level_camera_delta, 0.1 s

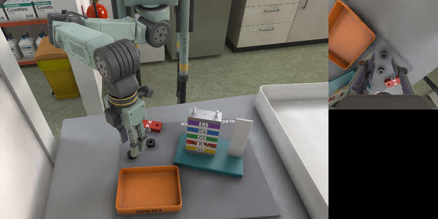R -96 487 413, 0 100 0, -74 0 67, 44. Base. Camera 559, -1 67 74, 100 2 0

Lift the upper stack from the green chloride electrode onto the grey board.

R512458501500519500500 B500500500
